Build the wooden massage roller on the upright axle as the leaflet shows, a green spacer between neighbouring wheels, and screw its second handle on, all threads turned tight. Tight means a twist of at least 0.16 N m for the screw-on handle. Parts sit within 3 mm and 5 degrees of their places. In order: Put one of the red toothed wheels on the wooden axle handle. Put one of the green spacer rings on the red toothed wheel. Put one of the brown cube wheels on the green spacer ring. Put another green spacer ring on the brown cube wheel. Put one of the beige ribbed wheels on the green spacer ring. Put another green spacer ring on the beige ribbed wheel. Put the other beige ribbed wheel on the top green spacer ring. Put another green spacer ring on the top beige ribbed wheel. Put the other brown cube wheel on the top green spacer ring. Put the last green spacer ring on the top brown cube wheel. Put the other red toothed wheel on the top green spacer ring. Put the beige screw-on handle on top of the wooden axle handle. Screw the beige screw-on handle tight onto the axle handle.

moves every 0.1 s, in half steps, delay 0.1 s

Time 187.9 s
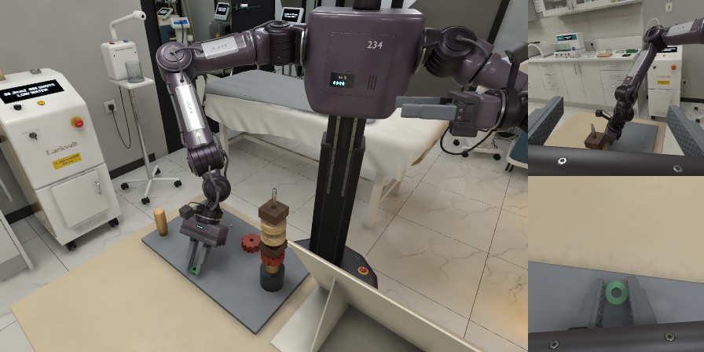C533 R452660385474582449411500546023e438553471 L556550385405507530530521593110e673568423

R506452502
R514430502500496500500
R522414502500494500500
R527406501500494500500
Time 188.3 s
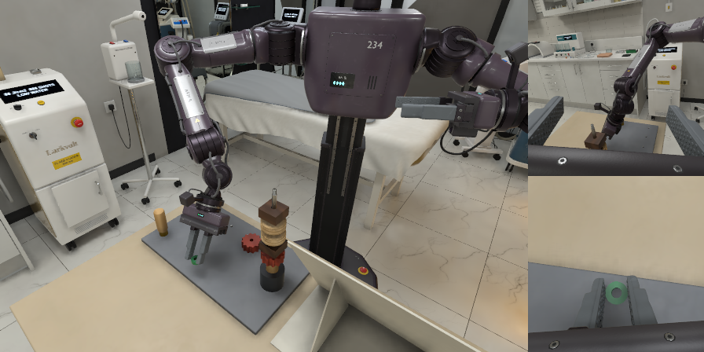C533 R455648385475582448410500544023e436550475 L556550385405507530530521593110e673568423

R531404500500492500500e497468512
R537402500500492500500e499468504
R541404501502492501500e503472497
R546406500502492501500e506470487
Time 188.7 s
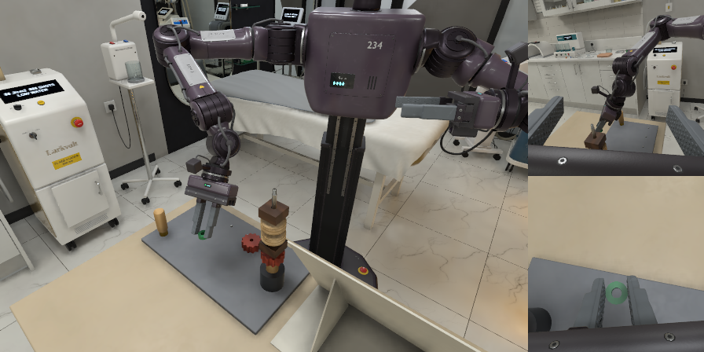C533 R462627385478582447408500539023e435543480 L556550385405507530530521593110e673568423

R548406499500492500500e505470481
R552408500500492500500e508466477
R556412499500492500500
R561416497502490501500
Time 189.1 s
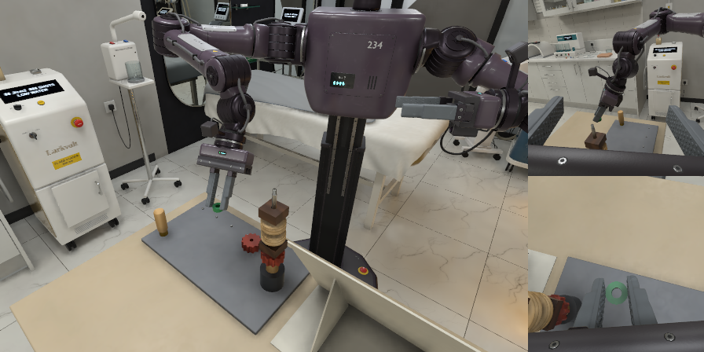C533 R473606385481581445406501533023e436536477 L556551385405507530530521593110e673568423

R566420494502490501500
R576430490500492500500e530448444
R581440486500492500500e541430443
R576462482500492500500e551428446
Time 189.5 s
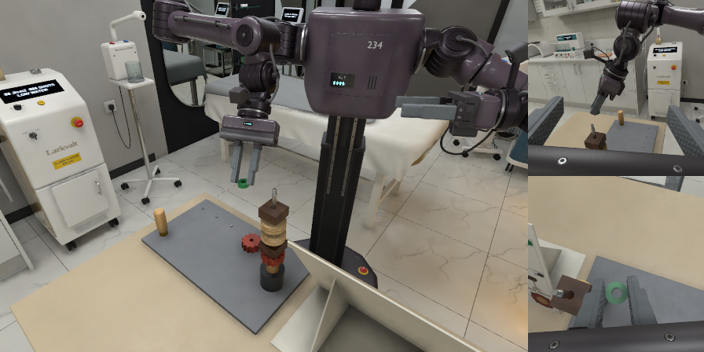C533 R488590383485582444404500526023e440527468 L556550385405507530530521593110e673568423

R566484479500494500500e549440453
R547496480e538466461
R527502485e525488472
R512504493
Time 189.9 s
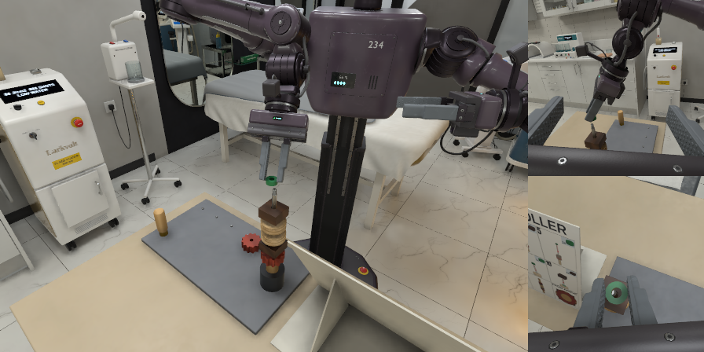C533 R501586378486582444403500523023e450514458 L557551385405507530530521593110e673567423

hold
hold
hold
hold
